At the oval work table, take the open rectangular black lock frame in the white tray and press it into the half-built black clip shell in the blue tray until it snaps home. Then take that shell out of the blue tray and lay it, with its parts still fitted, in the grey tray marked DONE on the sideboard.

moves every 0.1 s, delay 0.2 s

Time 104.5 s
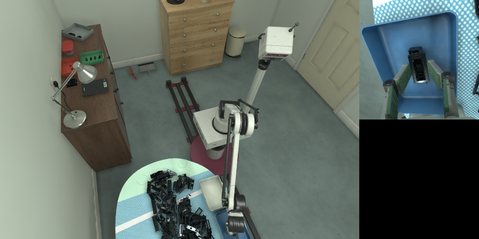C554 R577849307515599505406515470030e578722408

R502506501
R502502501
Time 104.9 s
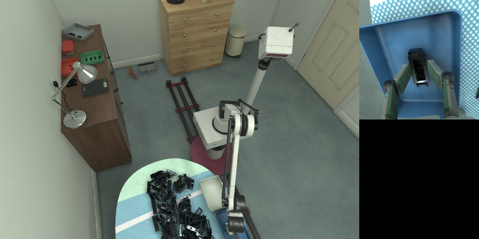C554 R578852307515599505406515470030e578723407

R504500502500501501500
R503500501499501503500
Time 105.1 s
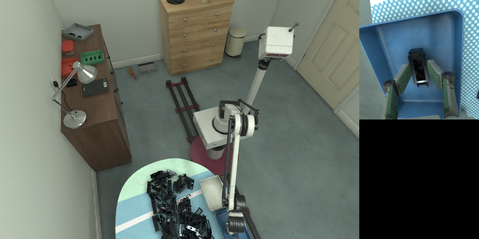C554 R578852307515599505406515470030e578723407

R502501501498500507500
R502503501497500510500
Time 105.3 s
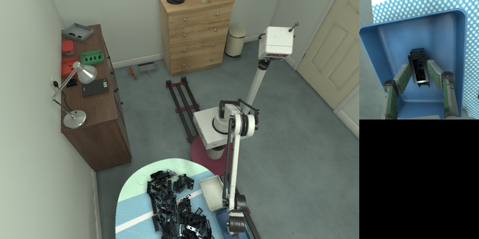C554 R579852308514599505406515471030e578723407

R502504501496500513500
R502503500497500510500
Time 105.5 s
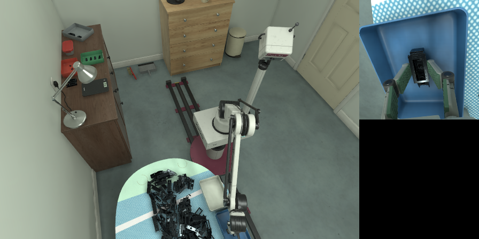C554 R579853308512599504405512471030e579722407

R501503500498500506500
hold
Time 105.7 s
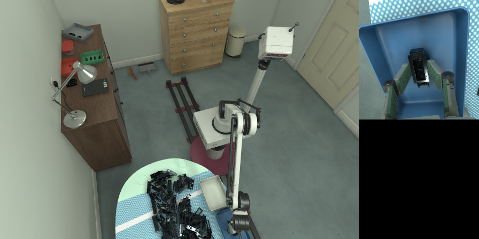C554 R579853308505600502405505471030e581721408

hold
hold
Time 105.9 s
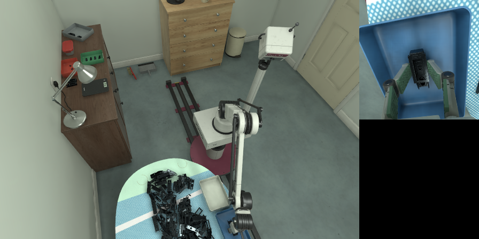C554 R579853308500600501404501471030e583721408

R500504500
R500507500
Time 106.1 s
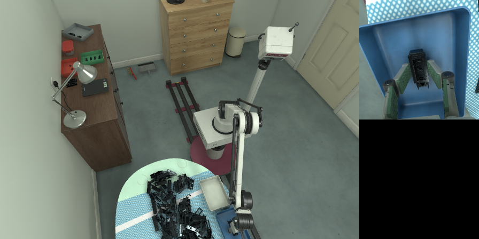C554 R579854308500600500404500471030e583721408

R500509500
R500512500
hold
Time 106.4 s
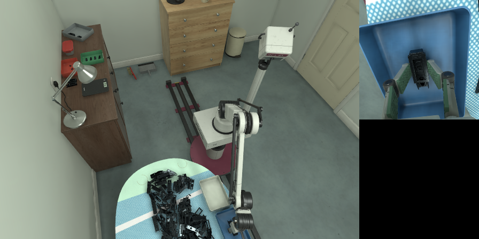C554 R579854308500600500404500471030e583721408

hold
hold
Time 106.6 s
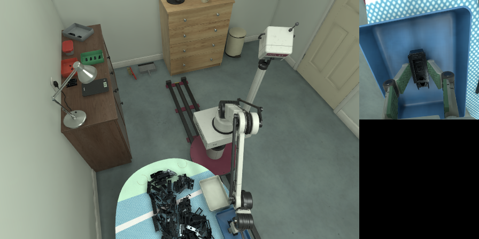C554 R579854308500600500404500471030e583721408

R500504499
R500496499
R500484499
R500470500
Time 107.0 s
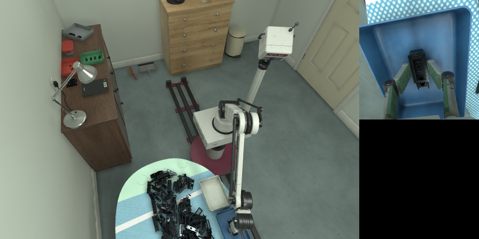C554 R579854308500600500404500471030e583721408

R500453501
R500442501498501500500
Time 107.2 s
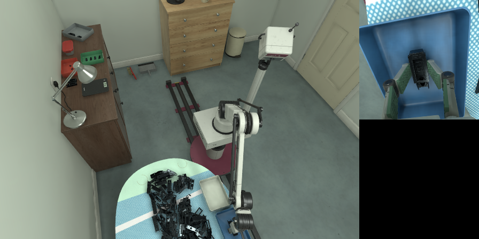C554 R579853308500600500404500471030e583721409

R500434502497502500500
R500432505495503500500
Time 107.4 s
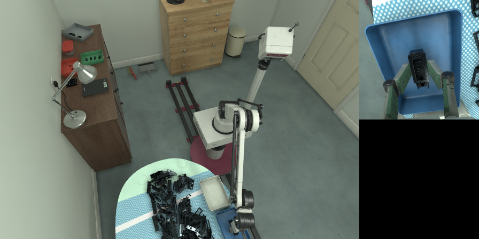C554 R579846308500600500404500471030e583718412

R501434514494504500500
R501437525494504500500
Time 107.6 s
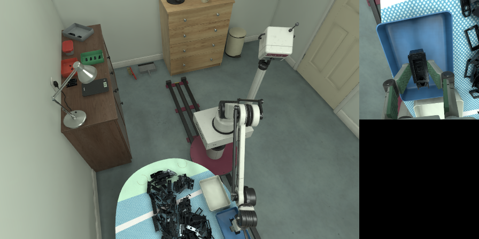C554 R579836308500600499404499471030e583713417

R501441536494504499500
R501445542494504499500
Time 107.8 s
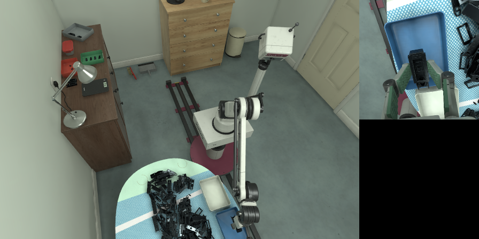C554 R579825309500600496404499473030e583707424

R501447545494504499500
R501448546494504500500
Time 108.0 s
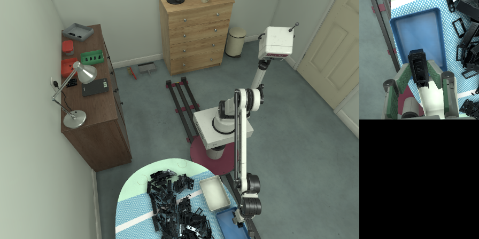C554 R580815315500600493403498476030e584701433

R501450546495504500500
R501453544495503500500
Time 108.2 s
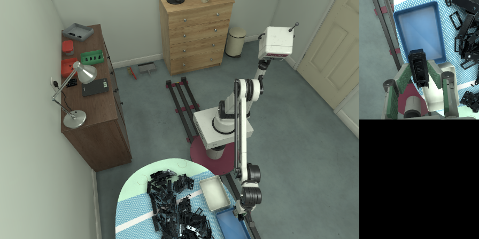C554 R580806322500599489403498478030e584695444

R501462536496503500500
R501472526497502500500
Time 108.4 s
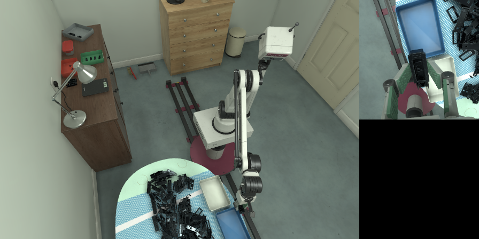C554 R580797329500599486402497480030e584690456

R500484515
hold
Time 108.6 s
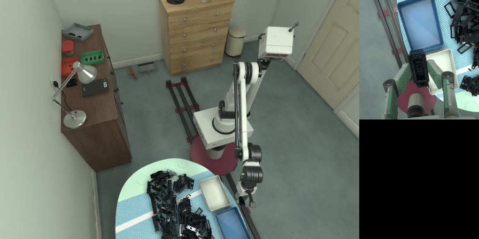C554 R580790336500599483402496482030e585688466

hold
hold
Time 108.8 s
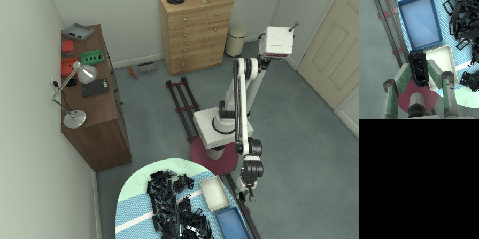C554 R580787339499598482402496483030e585687471

hold
hold
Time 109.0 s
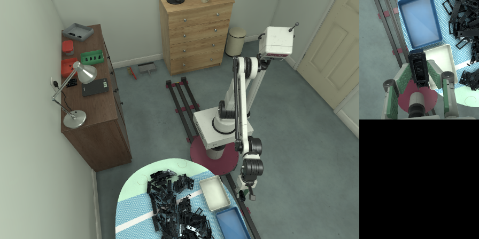C554 R580786340499598482402496483030e585687472

B498500497
B494500494
B491500490
B489500487
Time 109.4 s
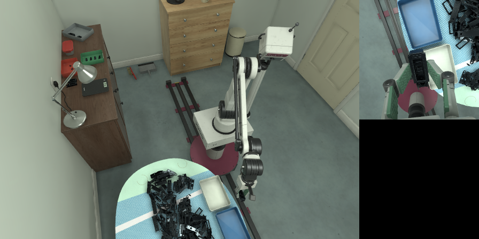C554 R580786340499598482401496483030e585687472

B486500484
B483500481
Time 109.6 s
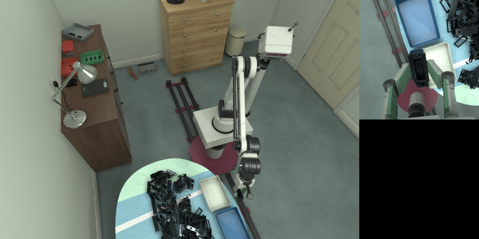C554 R577786342499598482401496485030e584687474

B480499478
B477498475
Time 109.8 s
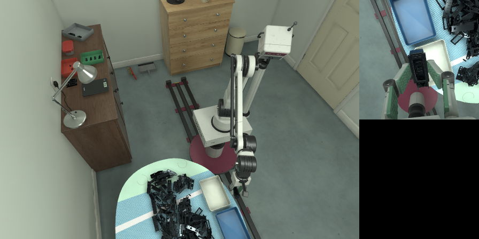C554 R572786345499598482401496487030e582687476

R500500500 B474498472
B471498469
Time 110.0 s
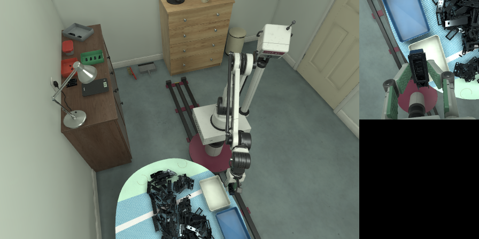C554 R566786349498598482401496490030e580687480

B468497467
B464495464
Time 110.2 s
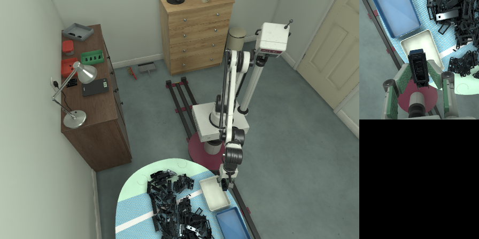C554 R557786355497598482400496494030e577687486

B461493461
B458492459
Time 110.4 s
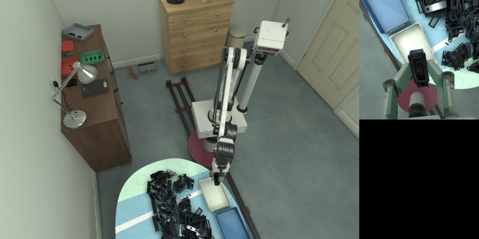C554 R547786363497598482400496499030e574687493

B455490457
B452488455
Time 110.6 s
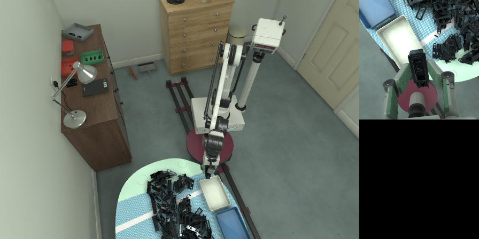C554 R535786374496598483400496505030e570687501

B450486452
B447482450
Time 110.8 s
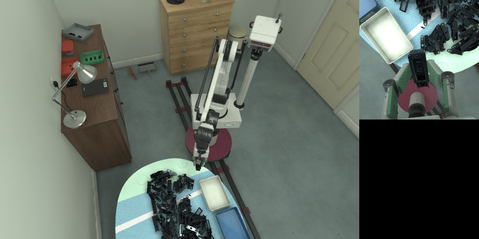C554 R523786386494598483401496512030e565687511

B445479449
B443476448
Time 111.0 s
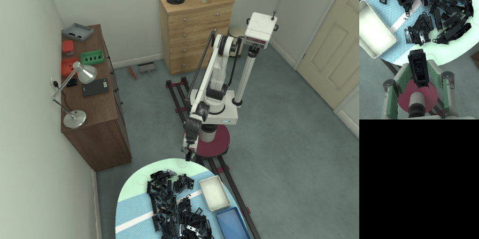C554 R509786401493598483402496519030e560687522

B442473446
B441469444
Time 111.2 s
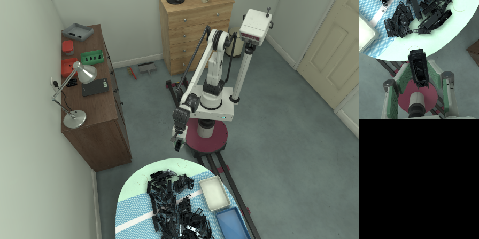C554 R493786419492598484404497527030e554687535

B440465443
B440462443
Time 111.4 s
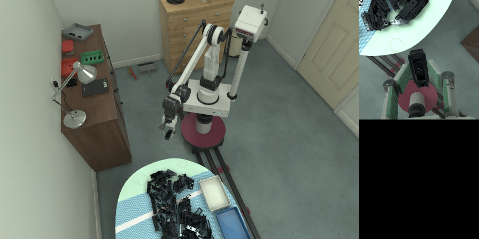C554 R477786438491598485406496535030e548687550

B441459442
B442456441
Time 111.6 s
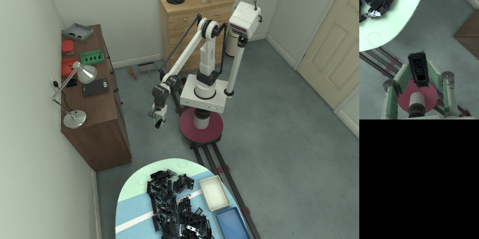C554 R461786460489598485410497543030e541687565

B443452441
B445449441
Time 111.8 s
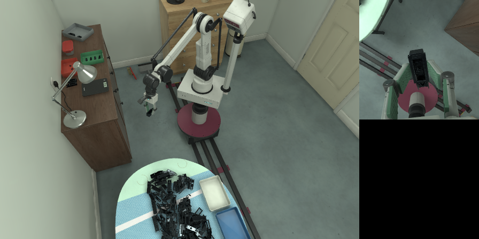C554 R445786484488598486414497551030e534687582

B447447440
B450445440
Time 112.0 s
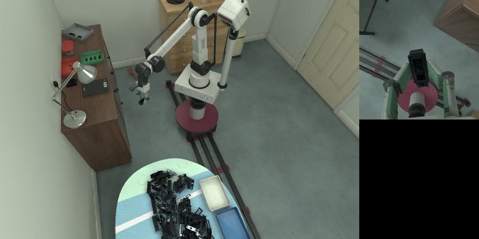C554 R430786510487598488419497558030e528687599

B453443441
B456442442
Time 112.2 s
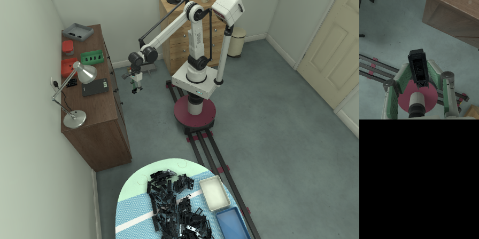C554 R416786537486598489425497566030e521687617

B460441442
B464440443
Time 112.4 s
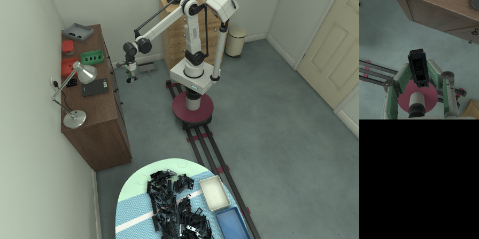C554 R402786564485598490431497572030e514687634

B467441444
B470442445
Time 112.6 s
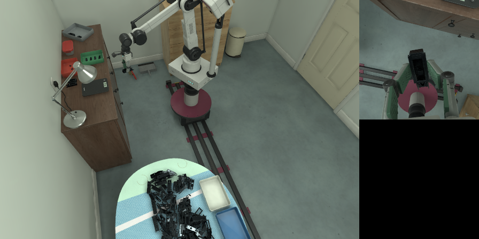C554 R391786592484598491438497578030e508687651

B475443446
B478444448
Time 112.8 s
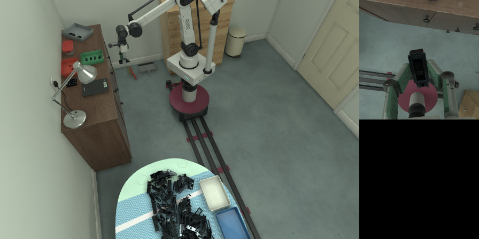C554 R380786619483598493445497583030e503687667

B481446450
B484448451
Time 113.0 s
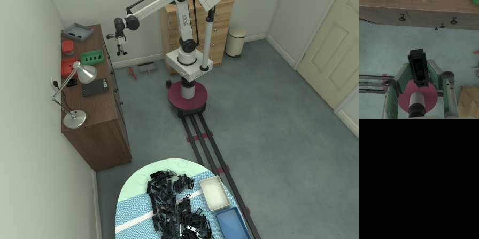C554 R371786644483598494452497588030e497687683

B487451453
B490454456
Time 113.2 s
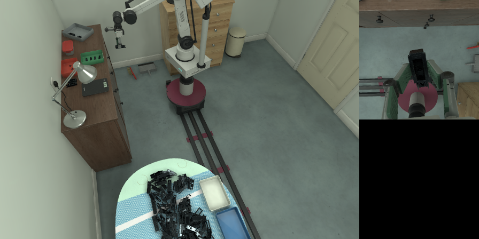C554 R364786668482598496459497591030e493687697

B492457458
B494460460
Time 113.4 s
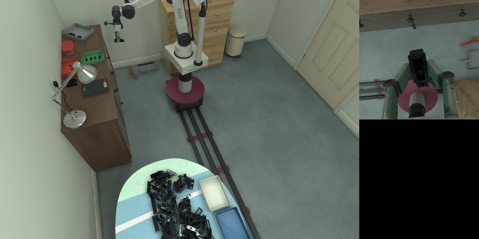C554 R359786691482598497465497594030e489687710

B495463462
B497466465
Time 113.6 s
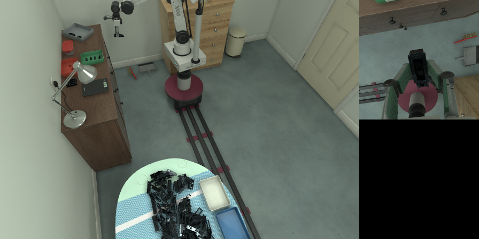C554 R354786710482598498472497596030e486687721

B498469468
B499473471
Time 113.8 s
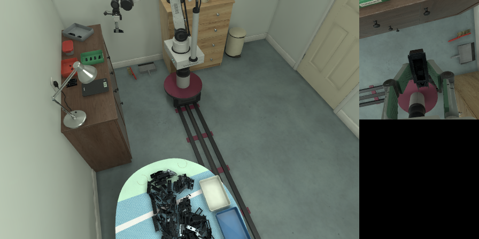C554 R351786727482598499477497597030e483687730

B500476473
B500479476
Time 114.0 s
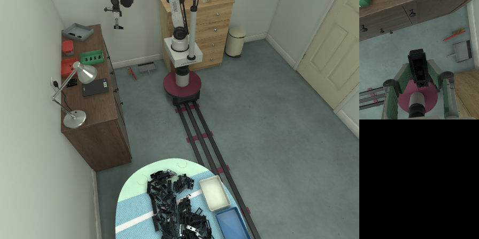C554 R349786742482598500482497598030e481687738

B501482479
B501485482
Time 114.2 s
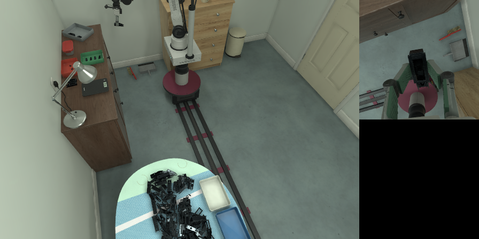C554 R347786754482598501486496599030e479687744

B500487486
B500491489
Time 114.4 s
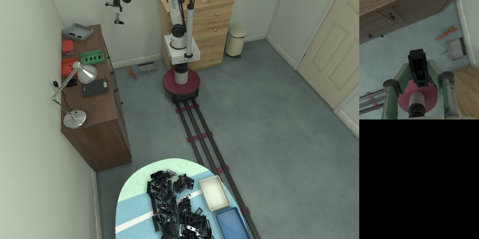C554 R346786763482598502490497599030e478687749

B501496492
B500500495
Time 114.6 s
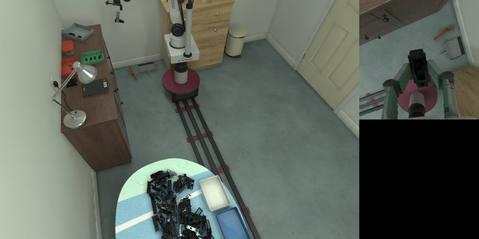C554 R346786769482598502492496600030e477687752

hold
hold
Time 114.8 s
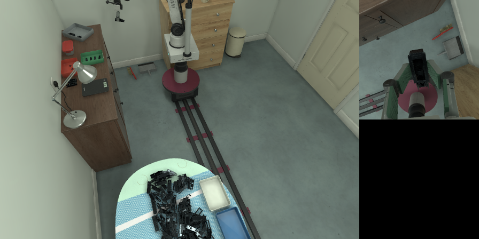C554 R346786772482598502493496600030e477687754

hold
hold
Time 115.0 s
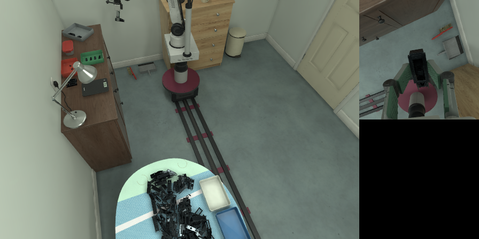C554 R347786773482598503494496600030e477687754

hold
hold
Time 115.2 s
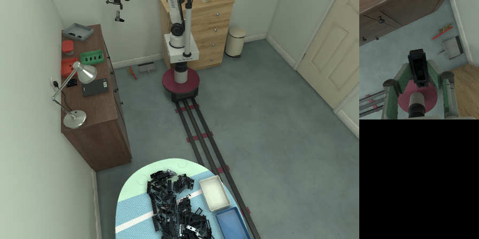C554 R346786773482598503494496600030e477687754

R499500500
R492501501501498500500
R482503501502495500500
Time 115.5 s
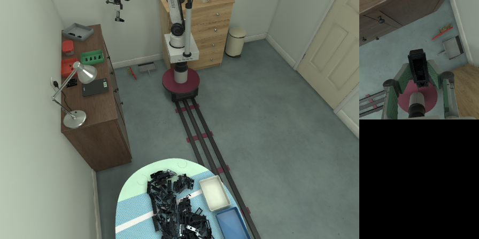C554 R346786773482598503494496600030e477687754

R465506503504489500500
R450508504506484501500
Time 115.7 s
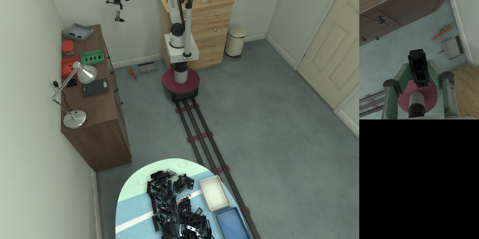C554 R346786773482598503493496600030e476687754

R438510505508481501500
R433511505509479502500
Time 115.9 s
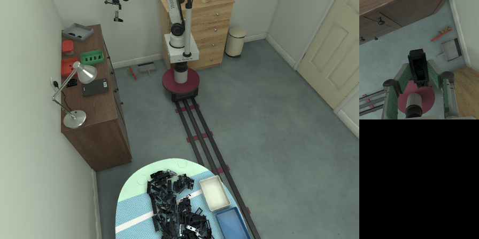C554 R341787773482598504489494599030e472687754

R430512505509479502500
R429512506509478502500
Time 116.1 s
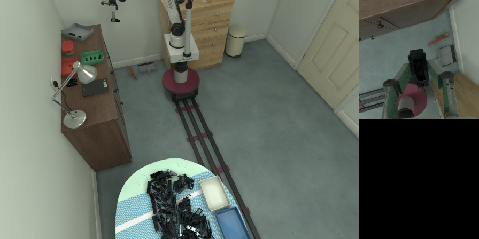C554 R332788774481598506478490597030e463690755

R429512506509478502500
R429512505509478502500
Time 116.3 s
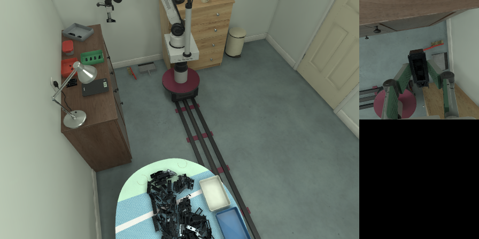C554 R321790775480598508467485593030e454693756

R429511505509478502500
R429511505509478502500
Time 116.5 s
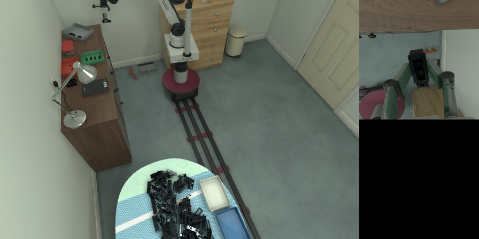C554 R309792776478597510456481588030e444698756

R429512506509478502500
R429512506509478502500
